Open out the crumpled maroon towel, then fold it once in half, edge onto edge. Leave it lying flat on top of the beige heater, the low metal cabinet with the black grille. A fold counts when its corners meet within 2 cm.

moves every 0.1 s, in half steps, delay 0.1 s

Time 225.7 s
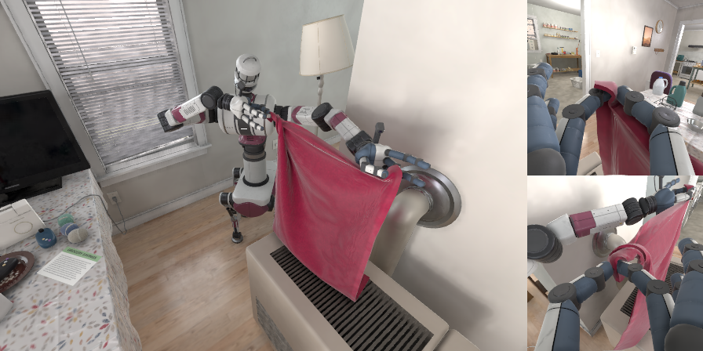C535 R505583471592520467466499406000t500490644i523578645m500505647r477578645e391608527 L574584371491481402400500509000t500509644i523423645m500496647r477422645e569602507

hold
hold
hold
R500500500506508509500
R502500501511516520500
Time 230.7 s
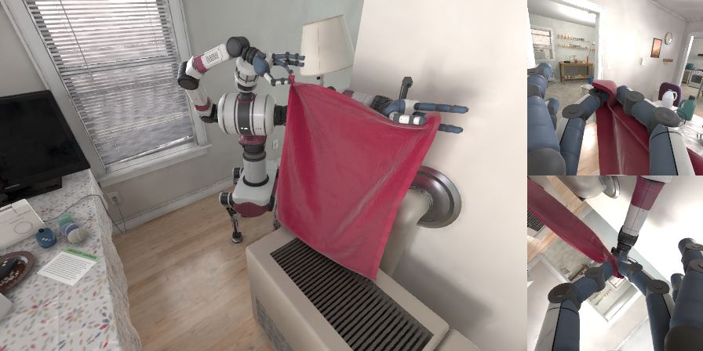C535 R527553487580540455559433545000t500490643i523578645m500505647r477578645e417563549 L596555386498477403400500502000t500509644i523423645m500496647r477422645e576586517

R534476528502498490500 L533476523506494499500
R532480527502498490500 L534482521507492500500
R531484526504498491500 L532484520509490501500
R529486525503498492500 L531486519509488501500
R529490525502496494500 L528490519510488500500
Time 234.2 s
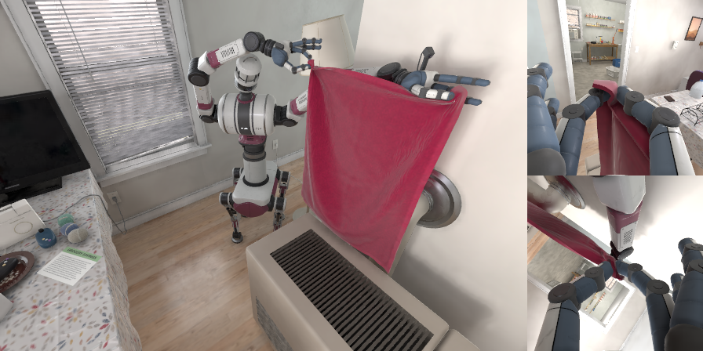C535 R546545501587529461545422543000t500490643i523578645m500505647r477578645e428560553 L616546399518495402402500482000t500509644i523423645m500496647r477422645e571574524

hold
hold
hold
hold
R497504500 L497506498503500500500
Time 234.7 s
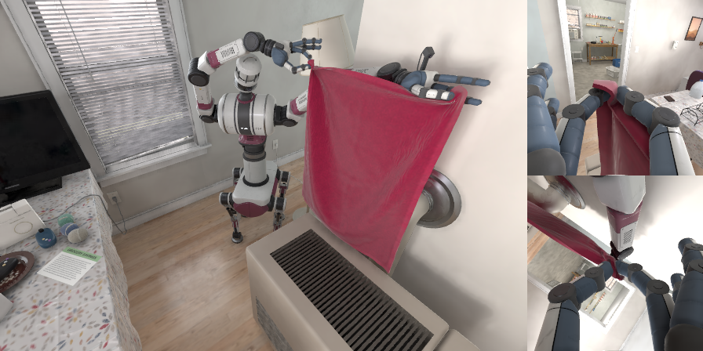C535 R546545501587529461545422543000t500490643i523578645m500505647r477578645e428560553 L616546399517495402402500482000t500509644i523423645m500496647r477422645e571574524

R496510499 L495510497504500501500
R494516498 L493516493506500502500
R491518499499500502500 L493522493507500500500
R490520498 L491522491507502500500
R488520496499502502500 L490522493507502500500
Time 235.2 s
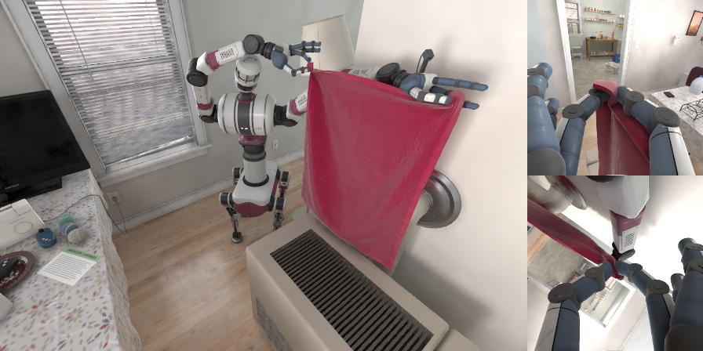C535 R545548500587530461546422543000t500490643i523578645m500505647r477578645e426560553 L615549399517499401401500483000t500509644i523423645m500496647r477422645e570574524

R486520492499502504500 L485522490504502501500
R482520490 L482522487502504501500
R478520487498502503500 L480522483498508499500
R474518484498502503500 L478522482496510499500
R473518483499502504500 L475522480494510498500
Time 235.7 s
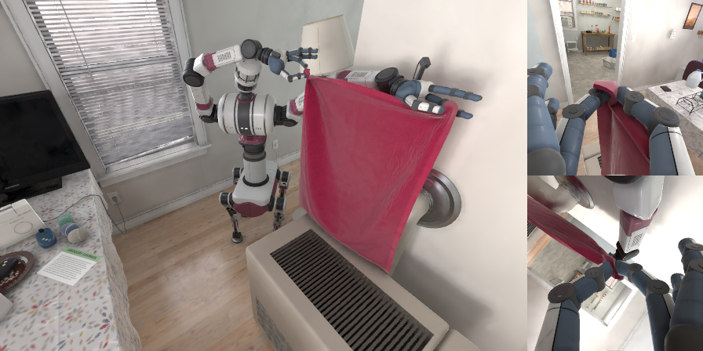C535 R541553498586531459549424543000t500490643i523578645m500505647r477578645e421561552 L611555396512501401401500488000t500509644i523423645m500496647r477422645e571575524

R471518482499502504500 L473520479493510500500
R469522481499502504500 L470524477493512500500
R468524480499502504500 L470530477496512499500
R464532478498502506500 L466536476496512499500
R461538475498502506500 L462540474496512499500
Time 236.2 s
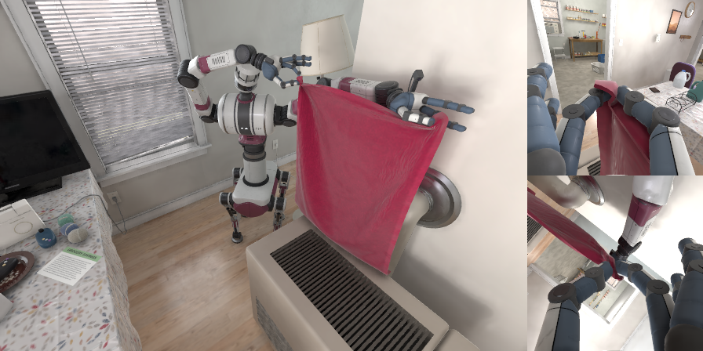C535 R534558493584534457551426543000t500490643i523578645m500505647r477578645e416562551 L604560392504497400400500496000t500509644i523423645m500496647r477422645e574578523

R458544473498502506500 L461546473498512499500
R456550472497502508500 L460554470500512500500
R453552472499504509500 L457554467500512500500
R453552472499504509500 L457556467500512500500
R456552472499504509500 L456556469498512499500e491536474
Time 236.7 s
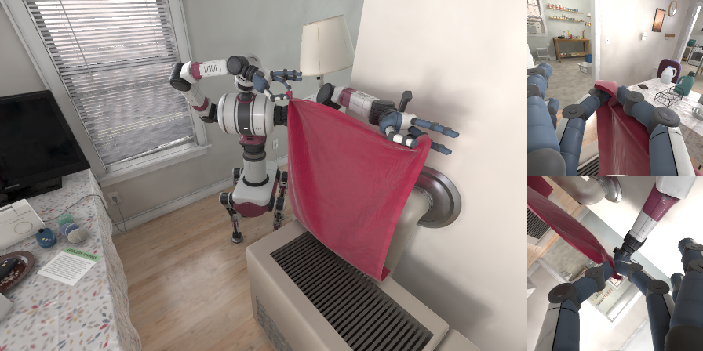C535 R523571486581538455557430543000t500490643i523578645m500505647r477578645e406565548 L593573384493495400400500507000t500509644i523423645m500496647r477422645e576586517

R456552472499504509500 L457556470497510500500
R455552471499502509500 L456556469497508500500
R456552472498502510500 L456556469497506500500
R456552472499504512500 L456556469496504499500
R458550473499504512500 L457556470496504499500
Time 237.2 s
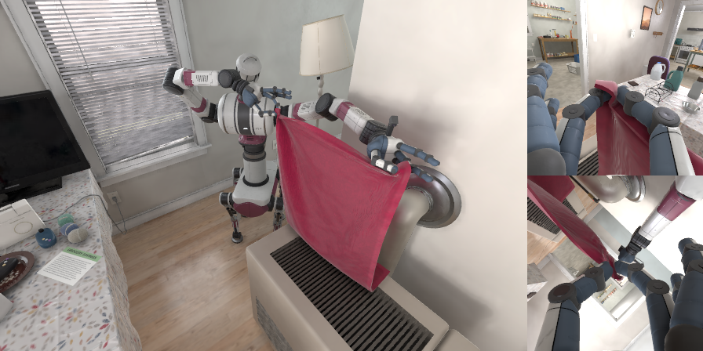C535 R512583478577542452563435542000t500490643i523578645m500505647r477578645e400568547 L583586377486494401401500514000t500509644i523423645m500496647r477422645e574594512

R456550472499504512500 L459556471
R457548475500502510500 L457554470497502500500
R466540479499502509500 L466542476494502501500
R474530484498502506500 L475532483
R489514495 L489516492
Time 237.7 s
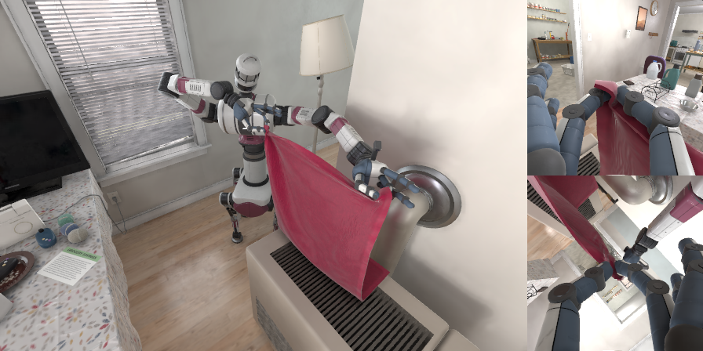C535 R502596471571549450569441541000t500490643i523578645m500505647r477578645e394572545 L572600370484491402401500516000t500509644i523423645m500496647r477422645e570605506

R494504501
hold
L500500500
hold
hold
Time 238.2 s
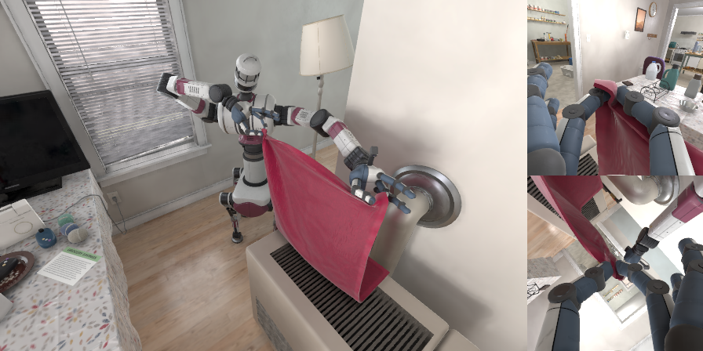C535 R500598470570549449570442541000t500490643i523578645m500505647r477578645e393573545 L570602368484490402401500516000t500509644i523423645m500496648r477422645e568608504

R500494503 L502496501
Re503498502 L502494501e504494501
R502494504e502502501 L502492501e513492502
Re500510497 Le522494503
R500494503e497516493 L502494501e528496505
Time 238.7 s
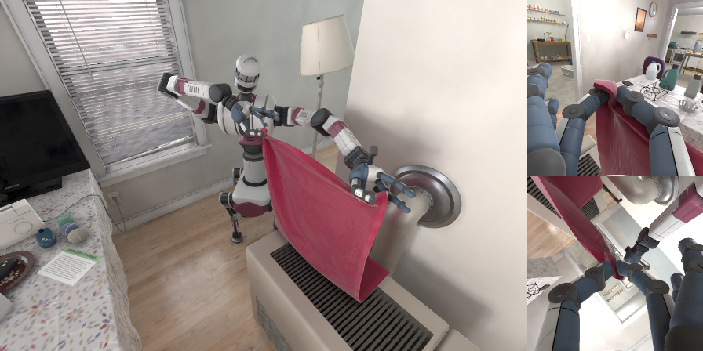C535 R500598470570549449570442541000t500490643i523578645m500505647r477578645e394573545 L570601369484490402401500516000t500509644i523423645m500496648r477422645e569607505

R499492504499500502500e494520491 Le531500505
Re495522489 Le528502505
R500496503e495524489 L500494503e525508503
Re497524491 Le523510502
R499498502e496528488 L499494502e522514500
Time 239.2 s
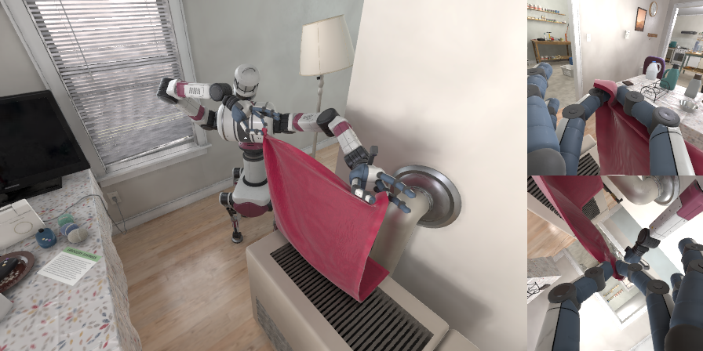C535 R500598470570550449571443541000t500490643i523578645m500505647r477578645e392579542 L571601369484490402401500516000t500509644i523423645m500496648r477422645e576608505

Re496532485 L500496503e522518500
R499498502e495536479 Le514514500
R500500503e496534475 L502496501
R499500502e495526479
R499498502501500498500
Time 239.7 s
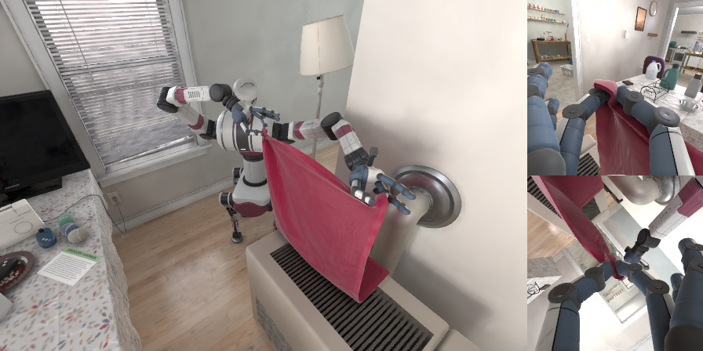C535 R500598470570550449571443541000t500490643i523578645m500505647r477578645e391587537 L570602368484490402401500516000t500509644i523423645m500496648r477422645e581612505

hold
hold
hold
R490512493503502502500e495512489 L495510494501502498500
R480520483504502505500e490524479 L488518489503504500500
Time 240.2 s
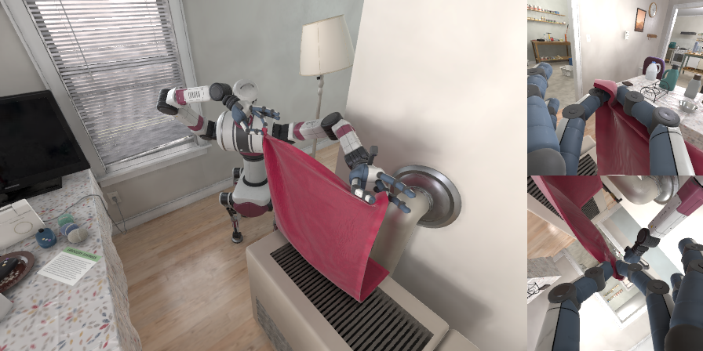C535 R500598471570549449571442541000t500490643i523578645m500505647r477578645e391589536 L570601369484490402401500517000t500509644i523423645m500496648r477422645e581612505

R468530473505504506500e482538470 L481528482504504498500
R461536468507506507500e482544466 L477534477506504499500
R460538467507508507500e481542472 L473536476506506499500
R456538465507508507500e483530483 L473536476506506499500
R457536467507508507500e487518491 L474536477506504499500
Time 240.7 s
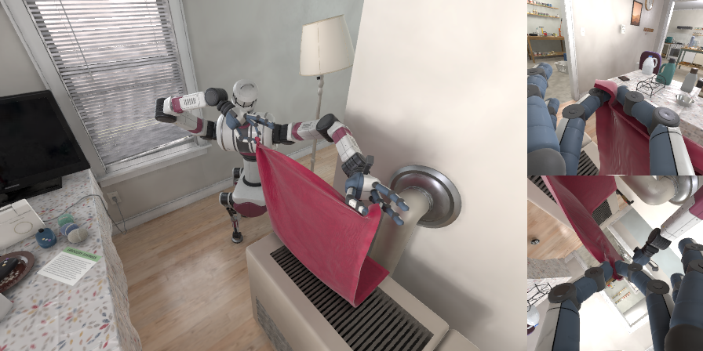C535 R492605464565555448575444535000t500490643i523578645m500505647r477578645e387597529 L565608364479494402402500521000t500509644i523423645m500496648r477422645e574612501

R458536469509508509500e490518490 L473538476506504499500
R458538469509508509500e489514495 L471540475504504498500
R460542467507508507500 L471544472
R462542471506508509500 L472542473501500498500
R463542472508510510500 L469544474
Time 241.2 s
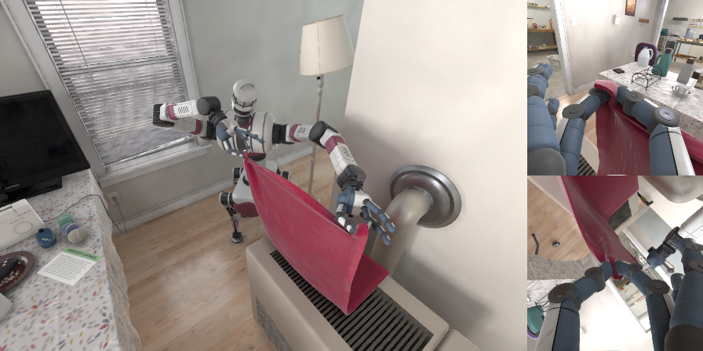C535 R480616454557563448581448525000t500490643i523578645m500505647r477578645e384603527 L557620357476498403403500524000t500509644i523423645m500496648r477422645e564620492

R462542471509510509500 L469544474500498500500
R463542472507510507500 L468546473
R468536475505508506500 L473538479500498500500
R477524484504506505500 L481526485
R490512493 L493510493
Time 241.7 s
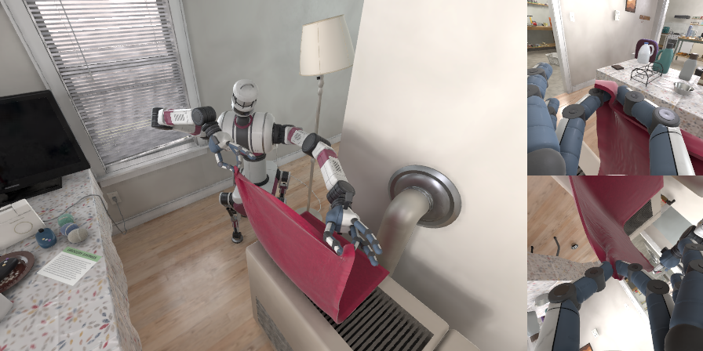C535 R472626448549570448586452517000t500490643i523578645m500505647r477578645e383605526 L550630351477499403403500523000t500509644i523423645m500496648r477422645e558628487

hold
R499500502502500501500 L500502500
hold
hold
hold
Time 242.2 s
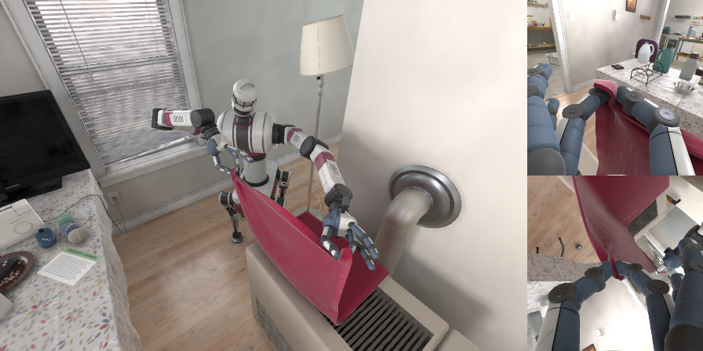C535 R470628447548571448587453515000t500490643i523578645m500505647r477578645e382605525 L548631350477498403403500523000t500509644i523423645m500496648r477422645e556630486

R502506501 L503506500502498501500
R503512502500498503500 L504512501503498500500
R505520503501498506500 L506520502506498499500
R509526509503496507500 L508524503508498499500
R515528513501496506500 L513526506509496497500
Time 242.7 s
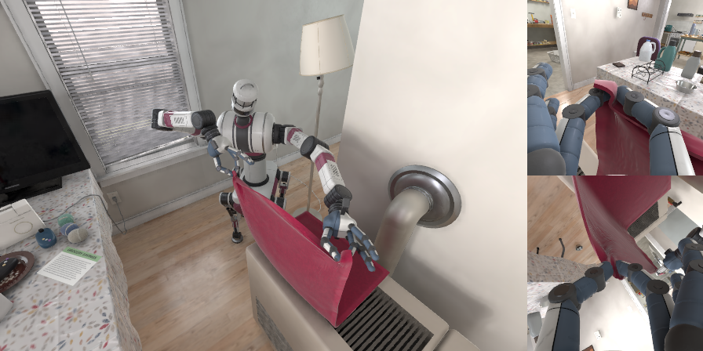C535 R471631447546572449588455515000t500490643i523578645m500505647r477578645e383606525 L549635350478501402402500522000t500509644i523423645m500496648r477422645e557630487

R523528516500494507500 L518526510512496496500
R531526519501494508500 L522526513514496498500
R533526523503494507500 L529526515515496496500
R536528525501494506500 L530526516517496497500
R537528524500492507500 L529526518517494497500
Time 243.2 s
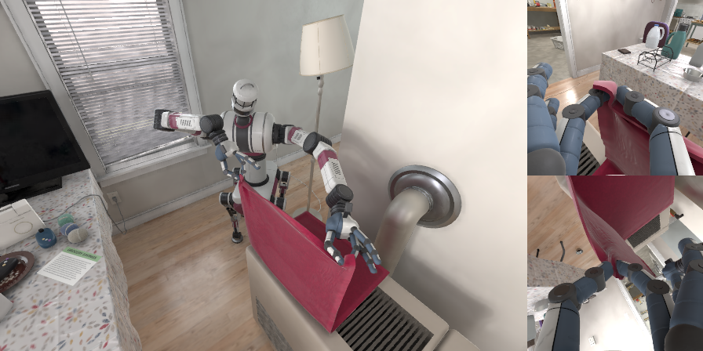C535 R477637451545575452589459519000t500490643i523578645m500505647r477578645e386606523 L554641353481512402402500519000t500509644i523423645m500496647r477422645e560626489

R537528524500492507500 L531528519517492497500
R536530525500492507500 L535530520517492497500
R533534526500492507500 L532534520518490498500
R533536523500492507500 L531534522518490498500
R531536522498492506500 L531534522518488498500
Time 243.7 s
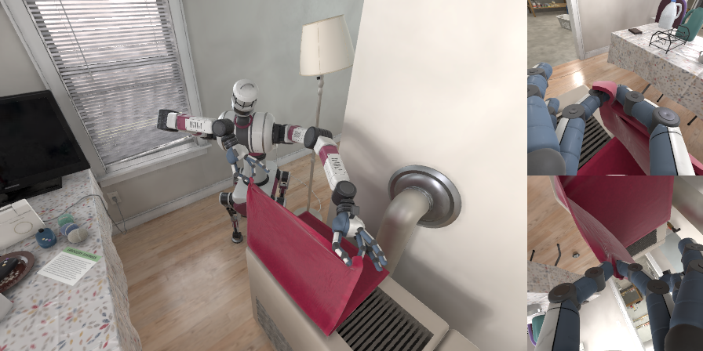C535 R487646457543578454590465526000t500490643i523578645m500505647r477578645e392606521 L562650358489528405401500512000t500509644i523423645m500496647r477422645e559618491

R532536525498490506500 L534534521518488498500
R532536525500490507500 L531536522518488498500
R530536523500492507500 L532534520518490498500
R526530518499492504500 L527528517514490498500
R519522515499494504500 L521520512510492500500
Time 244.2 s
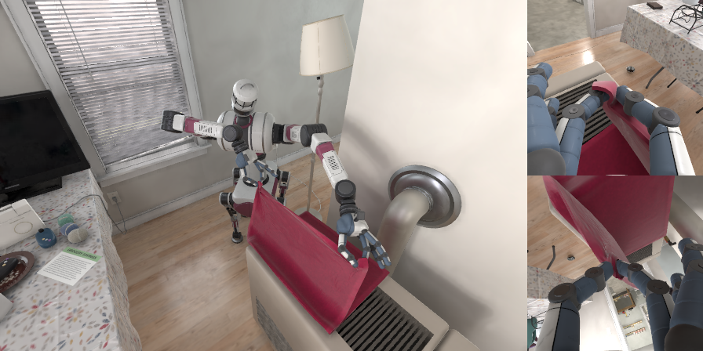C535 R494655462542580456590470532000t500490643i523578645m500505647r477578645e397606519 L569658363496541409400500504000t500509644i523423645m500496647r477422645e554615491

R510512510 L511510508
L507504505503498500500
hold
hold
hold
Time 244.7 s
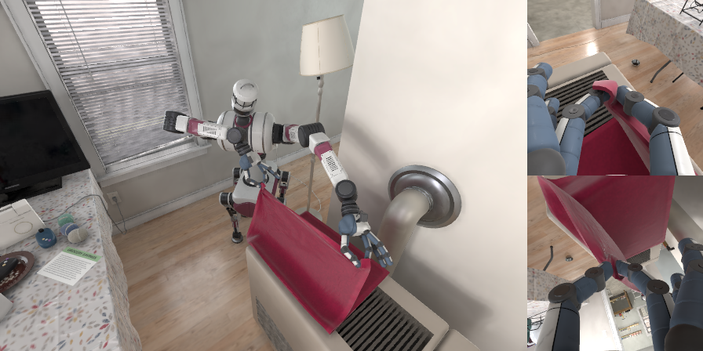C535 R497658464542580457590472534000t500490643i523578645m500505647r477578645e399606518 L572661365500545411400500500000t500509644i523423645m500496647r477422645e552615491

R496492499 L498492496
R492484497 L493484493
R489478495 L491480491
R489478495 L493480493
R489478495 L492480494
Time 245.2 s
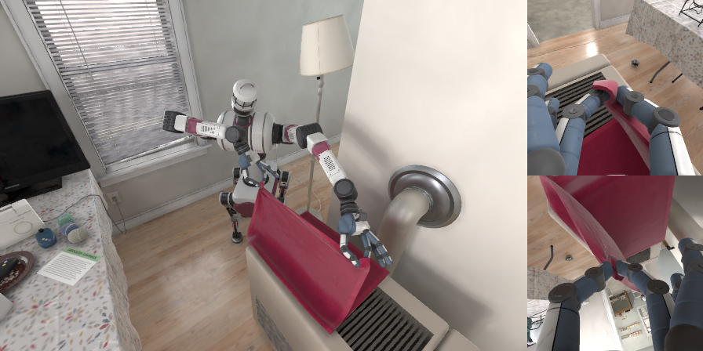C535 R495655463542580457590472535000t500490643i523578645m500505647r477578645e397606519 L570658363500545411400500500000t500509644i523423645m500496647r477422645e549615490

R491482496 L493482495
R502494501500498500500 L501494498503498500500
R511508508499496502500 L513510506504496501500
R519522515499494502500 L521522512507494500500
R525528520498494503500 L527526517507492500500
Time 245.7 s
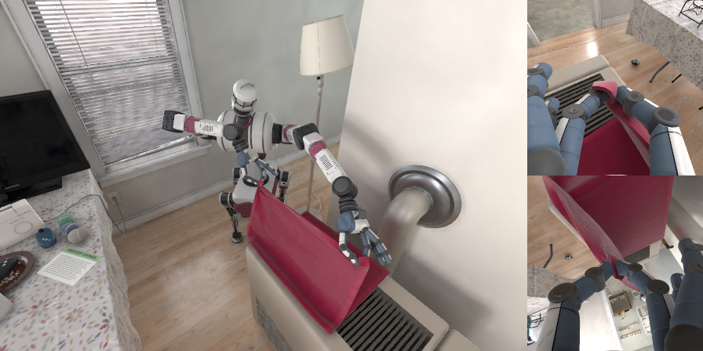C535 R495653462542580457589472536000t500490643i523578645m500505647r477578645e397606519 L569657363500547412400500500000t500509644i523423645m500496647r477422645e547616490

R527532521499492504500 L531530519510490500500
R528532522499492504500 L532532520510490500500
R528532522498492503500 L531534519510490500500
R527530521498492503500 L529532518509490501500
R522526518 L525526517509492501500
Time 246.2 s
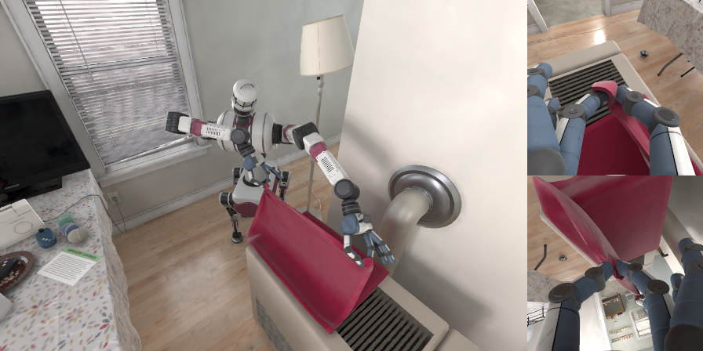C535 R501661467542581459588475541000t500490643i523578645m500505647r477578645e402607517 L576664367507554416400500492000t500509644i523423645m500496647r477422645e546615490

R517520514500496503500 L518520513507494500500
R508510510
L506504502
R500500503500498500500
hold
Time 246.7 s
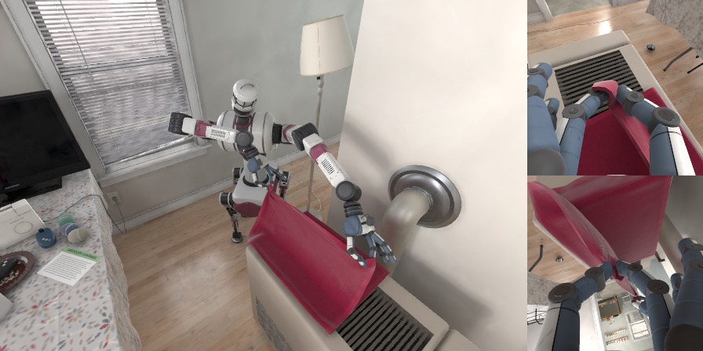C535 R505665470542581460587477544000t500490643i523578645m500505647r477578645e405608517 L580669370510558419401500488000t500509644i523423645m500496647r477422645e546616489

hold
R500500503 L502498501
hold
hold
hold
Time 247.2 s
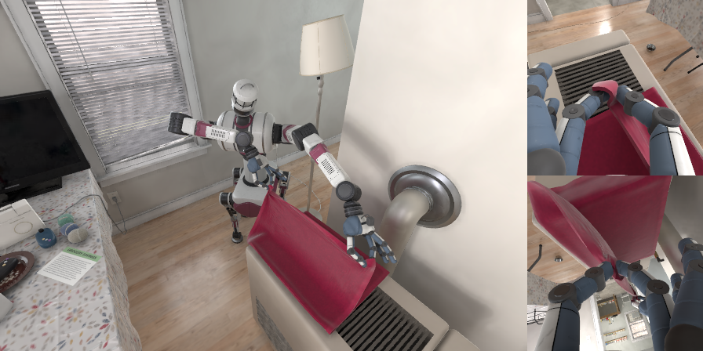C535 R505665470542581460587477544000t500490643i523578645m500505647r477578645e405608516 L580669370510558419401500488000t500509644i523423645m500496647r477422645e546616489

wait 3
R484480491502506497500 L488482489491508499500
R467460482503512495500 L473464479481516499500
R457448475503514492500 L464452475477518498500
R457448475503512492500 L464452475478516500500
R457450475503512492500 L463452472477516501500
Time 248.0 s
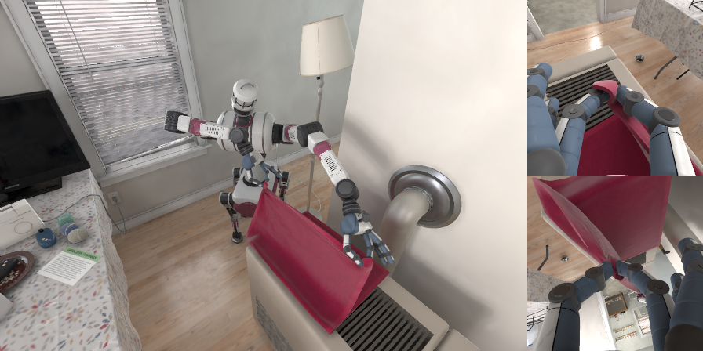C535 R498657465543580458589472537000t500490643i523578645m500505647r477578645e400606518 L573661366501547412400500499000t500509644i523423645m500496647r477422645e551614491

R457450475503512492500 L463452472474516502500
R458448476503512492500 L465450473474514502500e536516501
R458448473500512493500 L465450473476514503500
R456450472500512493500 L462452471476514503500
R456452472501512491500 L465452473474514502500
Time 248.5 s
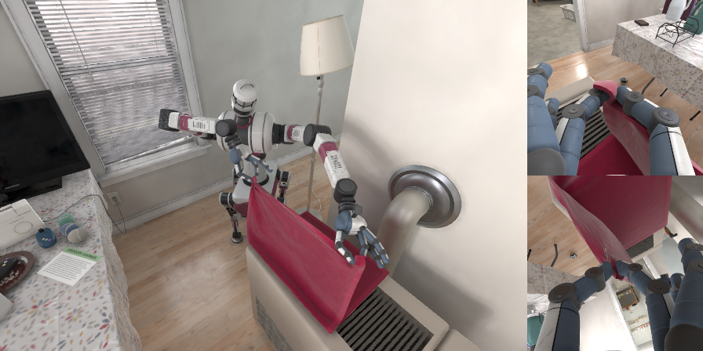C535 R487645458544578454590465527000t500490643i523578645m500505647r477578645e392605521 L563649359489529405401500512000t500509644i523423645m500496648r477422645e559616492

R453454472501510491500 L466452476476510503500
R452454471501510491500 L466452476475508504500
R450454470500510490500 L464454478475508504500
R456460472499510492500 L470458479478506504500
R471474482499508494500 L482472487486504502500
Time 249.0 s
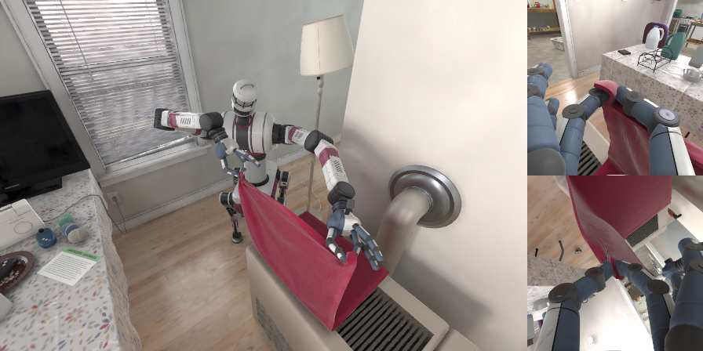C535 R475633450546574451589458519000t500490643i523578645m500505647r477578645e386605524 L553637353480508402402500520000t500508644i523423645m500496648r477422645e561625489

R489488495 L492488494
hold
L501498498
hold
hold
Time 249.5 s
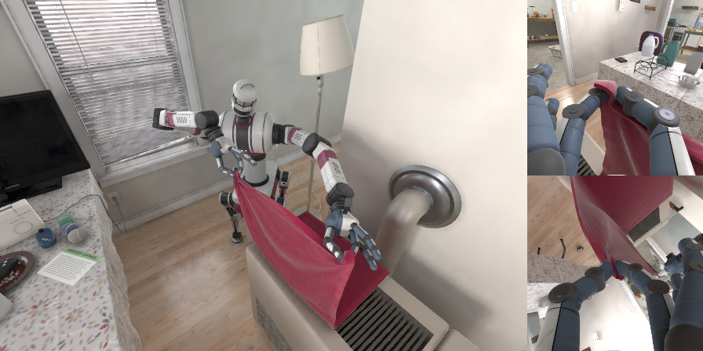C535 R473631448546573450588456516000t500490643i523578645m500505647r477578645e384605525 L551634352479504402402500521000t500508644i523423645m500496648r477422645e559628488

R517512514500496503500 L514512508506498499500
R533526526500492507500 L527524517514496498500
R544532531500490510500 L538530522519494497500
R544534531500490510500 L540530520519494497500
R543536530501490508500 L537534521519492497500
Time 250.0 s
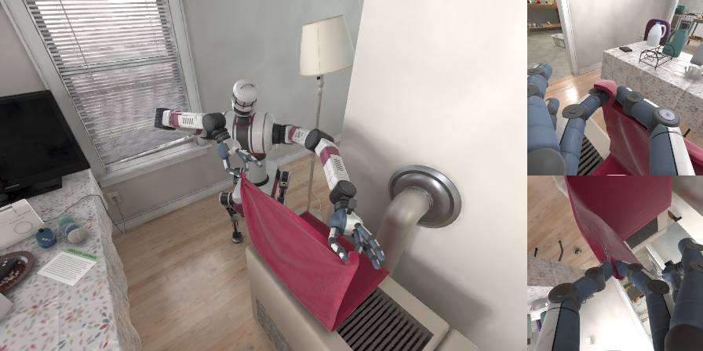C535 R480636453545576452589461521000t500490643i523578645m500505647r477578645e387605524 L557640355482514403402500518000t500508644i523423645m500496647r477422645e561623490

R543540530500490507500 L538538522519490497500
R540540530500490507500 L539538525521488498500
R538542529500490507500 L537540524521488498500
R537542528500490507500 L539542525521488498500
R538544526500488507500 L539544525522486496500
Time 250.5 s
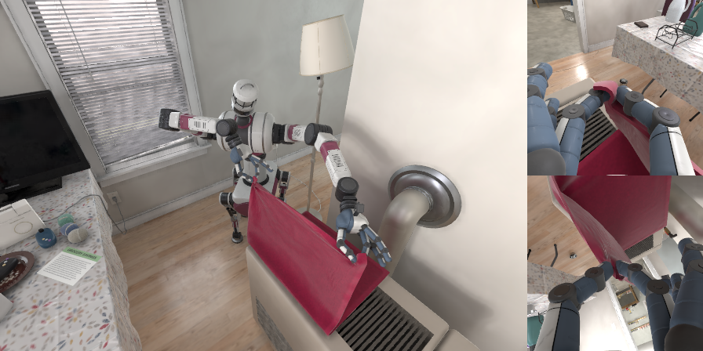C535 R490647460543578456590467529000t500490643i523578645m500505647r477578645e393605521 L566650360491531406400499510000t500508644i523423645m500496647r477422645e560616492

R538544526497488508500 L539542525522486496500
R537544528497488508500 L536540525522486496500
R537544528498488506500 L539542525521490490500
R538546529498488506500 L539542525523494482500
R537546528497486508500 L536544525523496477500
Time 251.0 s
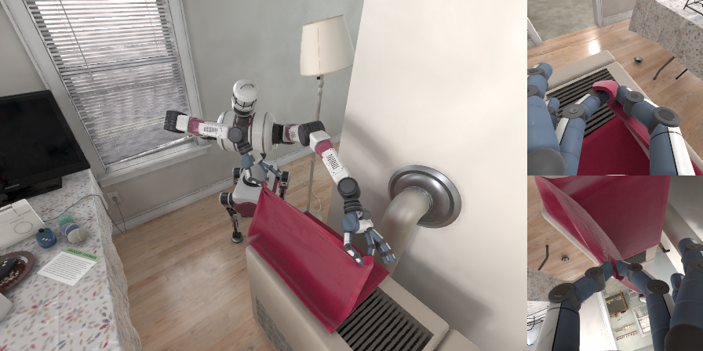C535 R500659466543580458588473539000t500490643i523578645m500505647r477578645e399606519 L576661367501549413400504501000t500509644i523423645m500496647r477422645e553613492

R537544528497486508500 L536544525523494477500
R537544528497486508500 L537544524522494479500
R537546528498486506500 L536544522522496479500
R537546528498486506500 L537544524523496477500
R534542528498486506500 L533540523522496479500
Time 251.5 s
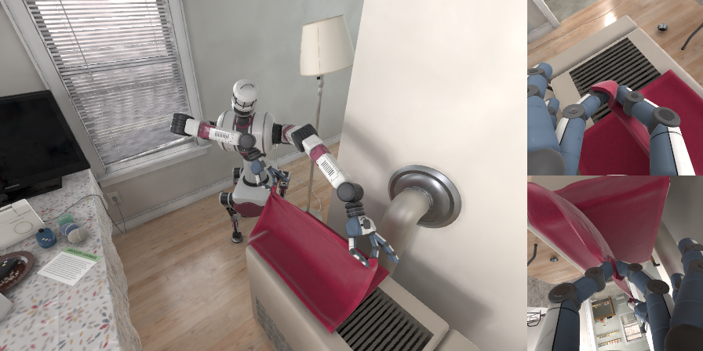C535 R509670473543582461584479549000t500490643i523578645m500505647r477578645e408608516 L584673373515564424403523501000t500509644i523423645m500496647r477422645e545617489

R521526519 L523526516515498486500
R509510509499496502500
hold
hold
R500500503
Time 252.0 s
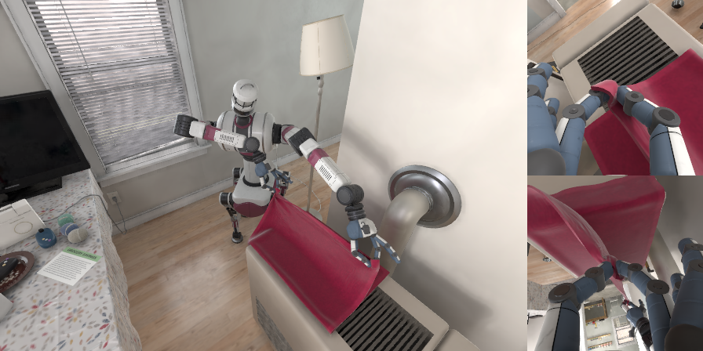C535 R513675475543582462582482554000t500490643i523578645m500505647r477578645e412610514 L588677376521568430405531502000t500509644i523423645m500496647r477422645e543621487

R497496500500500500500 L501496498497498500500
R482476490502506497500 L488476489489500509500
R465454480503512495500 L472456481479502520500
R455444474503516492500 L464444475473502525500
R455444471503516492500 L462442474472502527500
